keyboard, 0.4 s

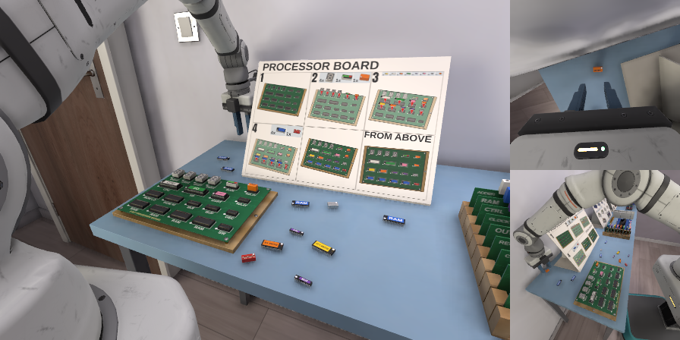R -45 263 814, 7 99 8, 79 -1 -61, 33. Base. Camera 324, -3 44 90, 100 6 0

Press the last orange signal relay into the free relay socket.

> d7 f16 w9 e4
